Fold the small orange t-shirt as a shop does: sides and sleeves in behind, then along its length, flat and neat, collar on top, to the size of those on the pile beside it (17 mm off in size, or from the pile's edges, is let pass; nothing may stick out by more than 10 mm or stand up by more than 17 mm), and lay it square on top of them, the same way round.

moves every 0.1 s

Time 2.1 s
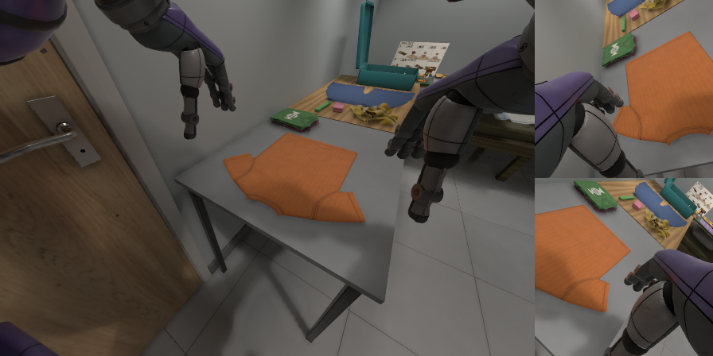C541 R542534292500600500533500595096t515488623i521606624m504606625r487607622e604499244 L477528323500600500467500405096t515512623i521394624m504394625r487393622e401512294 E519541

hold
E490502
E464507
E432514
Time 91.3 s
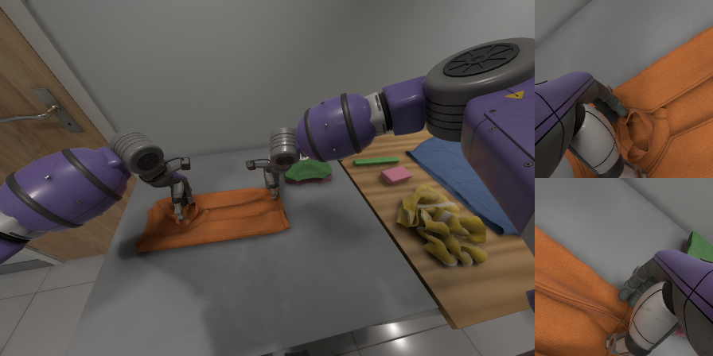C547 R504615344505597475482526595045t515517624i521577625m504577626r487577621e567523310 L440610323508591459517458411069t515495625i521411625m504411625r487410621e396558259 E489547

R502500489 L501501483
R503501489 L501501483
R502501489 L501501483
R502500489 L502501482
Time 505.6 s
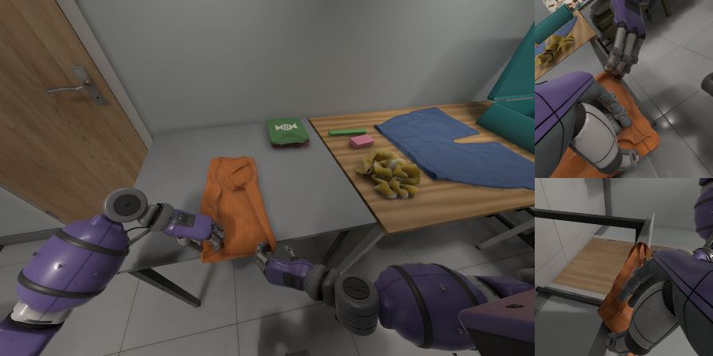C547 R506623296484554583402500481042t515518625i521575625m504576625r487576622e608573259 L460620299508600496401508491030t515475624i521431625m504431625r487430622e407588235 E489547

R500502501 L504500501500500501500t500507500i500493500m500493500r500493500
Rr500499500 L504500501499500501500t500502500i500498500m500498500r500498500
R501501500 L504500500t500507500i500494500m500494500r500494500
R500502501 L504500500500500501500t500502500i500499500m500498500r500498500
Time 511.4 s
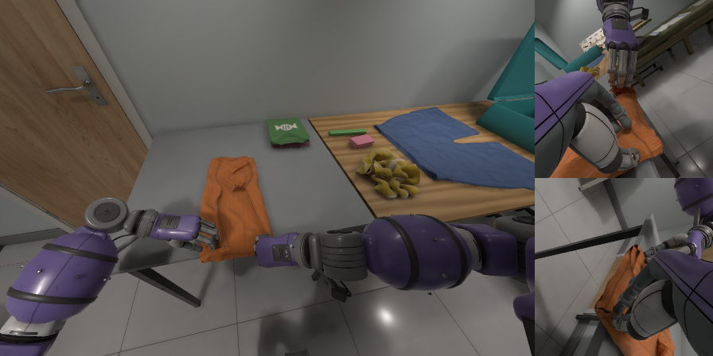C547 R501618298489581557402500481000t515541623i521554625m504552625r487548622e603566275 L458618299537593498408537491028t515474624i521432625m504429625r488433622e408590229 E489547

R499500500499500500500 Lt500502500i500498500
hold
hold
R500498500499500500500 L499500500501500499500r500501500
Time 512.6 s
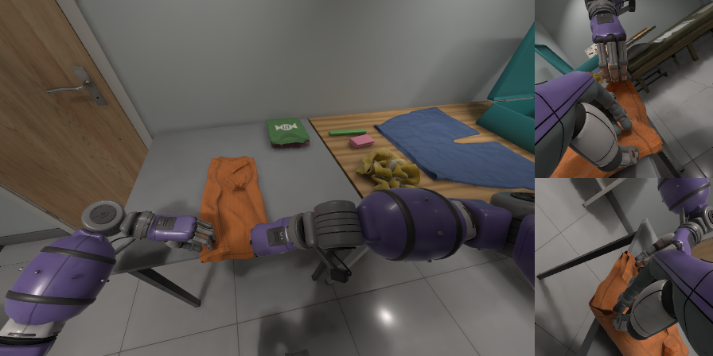C547 R500611298492590543402500481000t515541623i521554625m504552625r487548622e601561282 L457619299542591499410542491021t515471624i521435625m504434625r488436622e408591228 E489547

R496494501493500499500 L497501499500500497500t500497500i500504500m500504500r500502500
R495496501494500499500e492493511 L498501499501500497500i500504500m500505500
R493497500494501499500e491496511 L498501500t500496500m500505500r500502500
R491498500493502499500 L498501500500500498500t500499500i500499500m499500500r500504500
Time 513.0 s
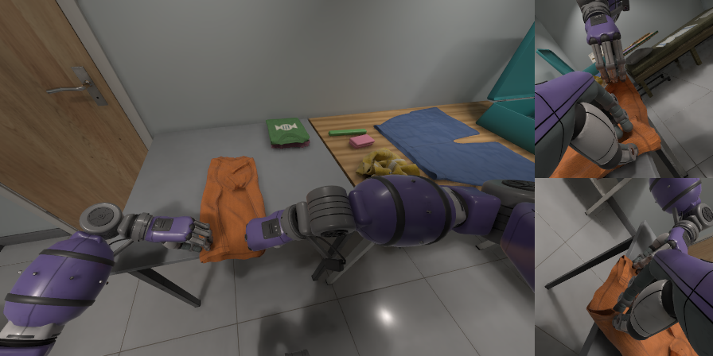C547 R497609298494594532402500482000t515541623i521554625m504552625r487548622e598559287 L456619298546589500412546491014t515468624i521438625m504439625r488439622e408591228 E489547

R489499500494501499500 L498500500500500498500t500495499i500502500m500501500r500504500
R489499501494501499500 Lt500498500i500503500m500501500r500501500
R488499500494501499500 L500500500500500499500t500498500i500501500r500502500
R488499499495501499500 L500500500t499501501i500501500m500501500r500499500
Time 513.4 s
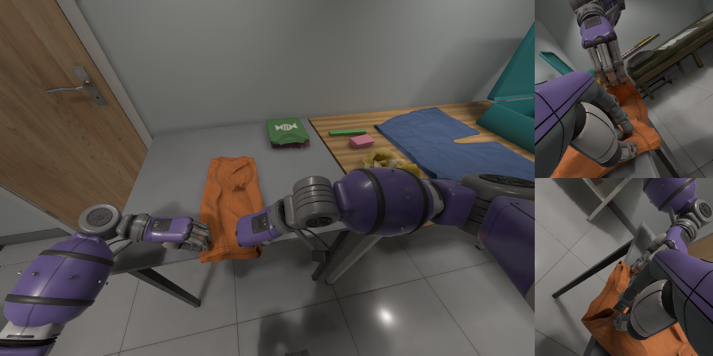C547 R493609298495597524401500483000t515541623i521554625m504552625r487548622e592560291 L456619298548588500412548491011t516465624i521440625m504440625r488441622e408591228 E489547

R489499499496501499500 Lt500499500m500501500r500503500
R490500500496501499500 Lt500494498i500504499m500502499r500503500
R491502500496501499500 Lt500499500i500499500m500501500r500500499
R491503500496501500500 Lt500502500i500500501r500497500
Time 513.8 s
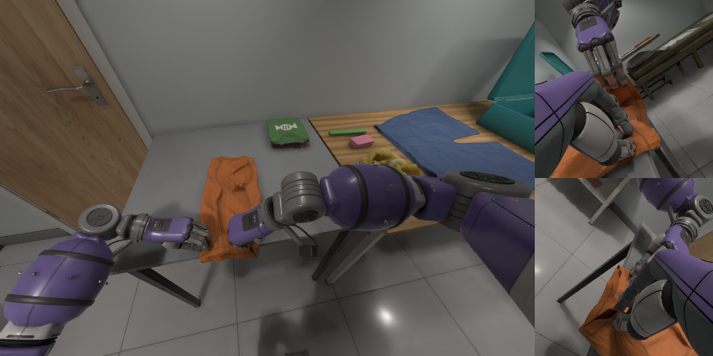C547 R488609297497598518401500485000t515541623i521554625m504552625r487548622e587561294 L456619298548588500413548491007t515463624i521441625m504441625r488443621e409591228 E489547

R491504499497501500500 Lt500503501i500499501m500499500r500496500
R492506500497501500500
R492507499497501500500
R492507500498501499500
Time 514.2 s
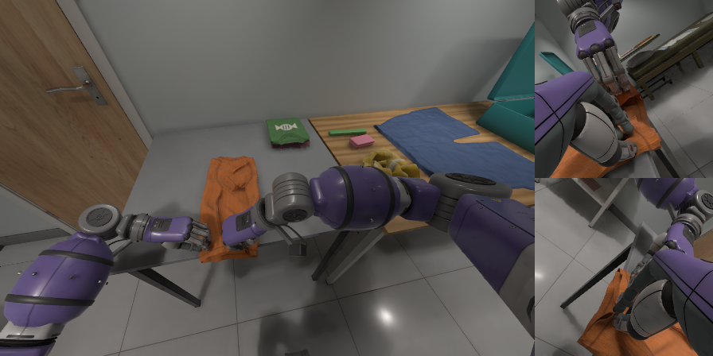C547 R484612297498599513401500486000t515541623i521554625m504552625r487548622e583563295 L456619298548588500413548491010t515465624i521440626m504440625r488440622e409591228 E489547

R493506499498501499500
R494506500498501500500
R495506500498501500500
R495506500498501500500
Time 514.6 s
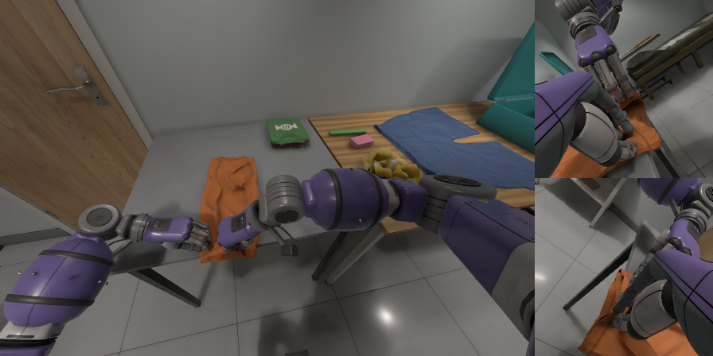C547 R482615297499599510401500488000t515541623i521554625m504552625r487548622e580565296 L456619298548588500413548491010t515465624i521440626m504440625r488440622e408591228 E489547

R496506499
R496507499499501500500
R496507500498501500500
R497506500
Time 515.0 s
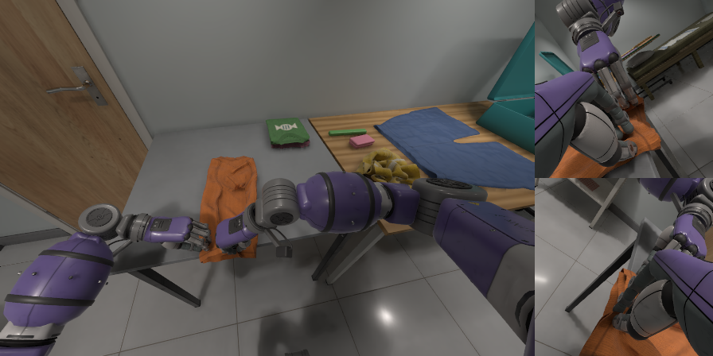C547 R480617296499600508401500489000t515541623i521554625m504552625r487548622e578567295 L456619298548588500413548491010t515465624i521440626m504440625r488440622e409591228 E489547

R497504500499500500500
R498503500
R499502500
R499502500
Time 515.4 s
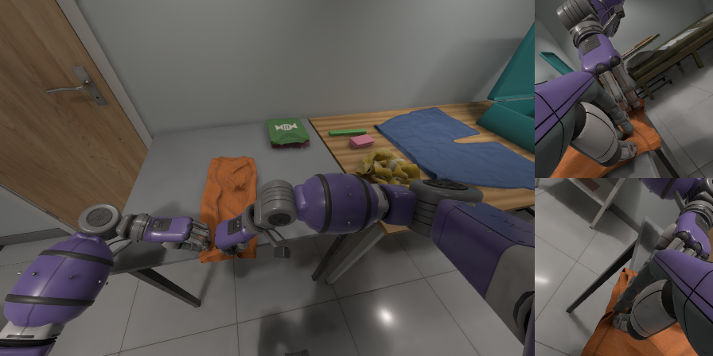C547 R479619296499600507401500489000t515541623i521554625m504552625r487548622e578568295 L456619298548588500413548491010t515465624i521440626m504440625r488440622e409591228 E489547

hold
R500500500
hold
Rt501508497i500493498
R501500500
R503500501t501509497
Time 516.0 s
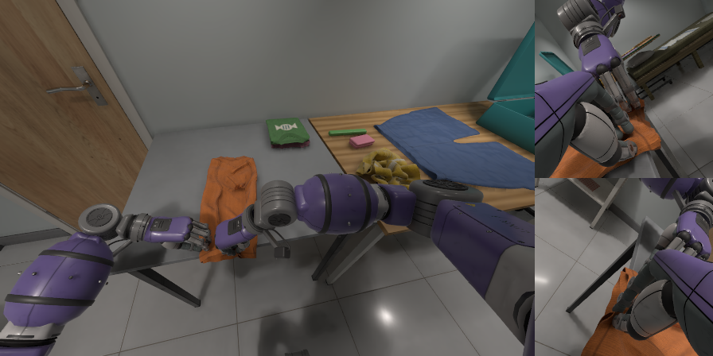C547 R480619296499600507401500489000t515541623i521554626m504552625r487548622e578568295 L456619298548588500413548491010t515465624i521440626m504440625r488440622e409591228 E489547

R505501501
R506501501i499493497
R505501500m501498499
R503501500
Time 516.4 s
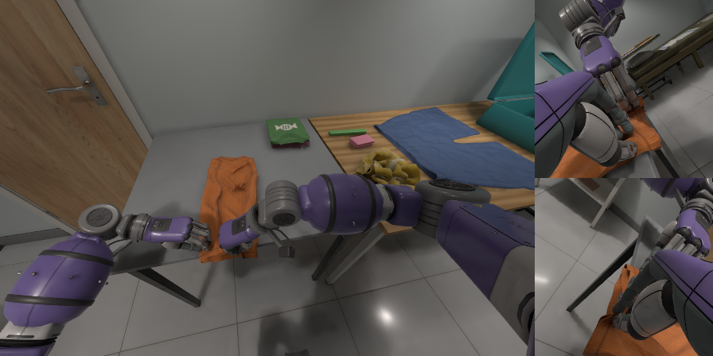C547 R482619297499600507401500489000t515541623i521554625m504552625r487548622e580568295 L456619298548588500413548491010t515465624i521440626m504440625r488440622e409591228 E489547

Rt501506498i500495498m500499499r500502500
R500500500t501500500i500500499m500503500r500506500
R498500500t500495501i500503500m500505501r501506499
R497500500i500503500m500505501r500507500
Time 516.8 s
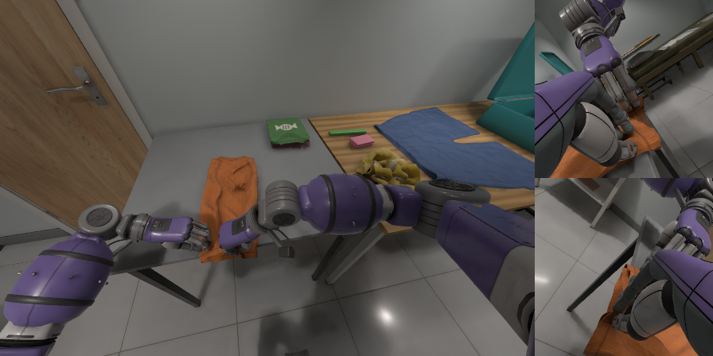C547 R481619297499600507401500489002t515539624i521556625m504556625r488553621e580568295 L456619298548588500413548491010t515465624i521440626m504440625r488440622e409591228 E489547

R497500500t500491501i500507501m500507501r500508500
R496499500t500496500i500503500m500503500r500505500
R496499499t500494500i500506500m500506500r500508500
R496499499t500499500i500501500m500501500r500503500
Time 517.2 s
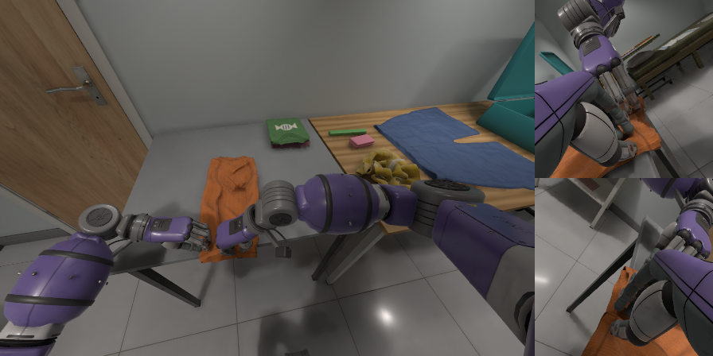C547 R480619297499600507401500489015t515532624i521562625m504562625r488562621e578568295 L456619298548588500413548491010t515465624i521440626m504440625r488440622e409591228 E489547

R496499500t500494500i500506500m500506500r500507500
R496499500t500498500i500502500m500502500r500502500
R495499499t500493500i500507500m500507500r500507500
R495499499t500498500i500502500m500502500r500501500
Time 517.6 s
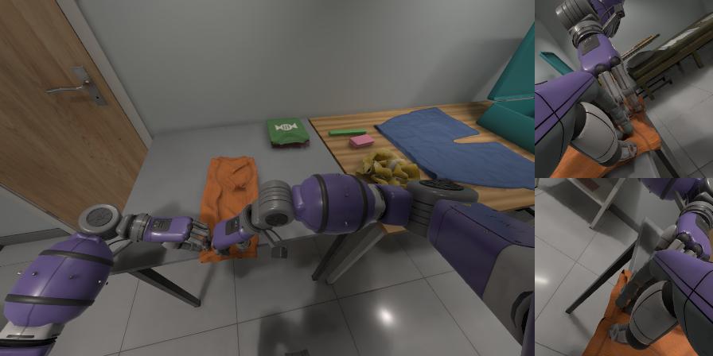C547 R478619296499600507401500489025t515527624i521567626m504567625r488568621e576568296 L456619298548588500413548491010t515465624i521440626m504440625r488440622e409591228 E489547

R496498500t500494500i500506500m500506500r500506500
R497498501t500498500i500501500m500501500r500501500
R497496501t500495500i500504500m500504500r500505500
R497494502t500498500i500502500m500501500r500503500
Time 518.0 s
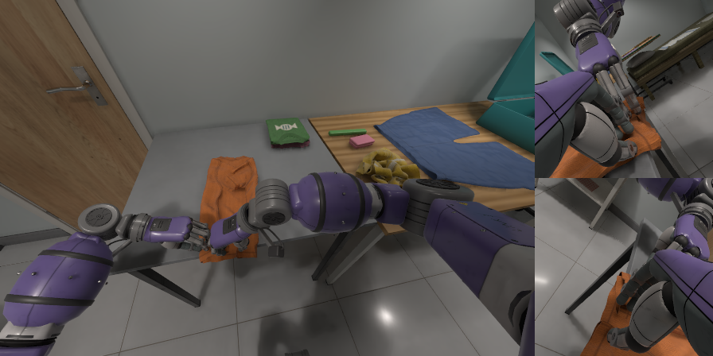C547 R477618296499600507401500489032t515524624i521570626m504570626r488569621e575568296 L456619298548588500413548491010t515465624i521440626m504441625r488440622e408591228 E489547

R497490502500500500500t500497500i500503500m500503500r500506500 L500499500m500500501
R496487502r499506500 L501498500500500501500m500499501
R496486501t500498500i500502500m500503500r499507500 L501495501500500502500
R496487501 L501492501500500503500
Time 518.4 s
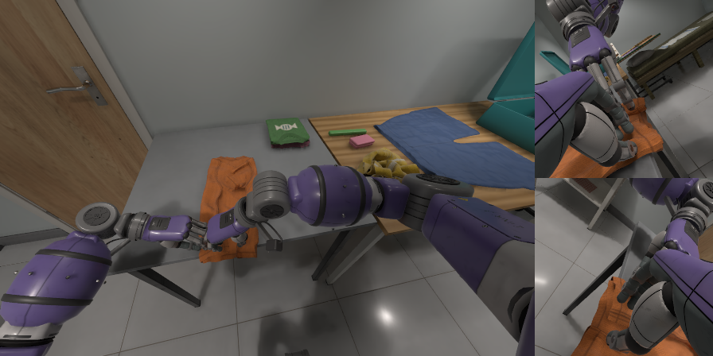C547 R476613298499600507401500490038t515521624i521573626m504574626r487573621e574567298 L455617299547588500412547491009t515465624i521440626m504442625r488440622e408591228 E489547

R496487503m500501500r500506500 L501490502500500503500m500497501
R496488504 L501489502499500503500
R497490507499501500500 L501489502499500503500m500496501
R498490511499502500500e498491505 L501490502500500504500m500495501
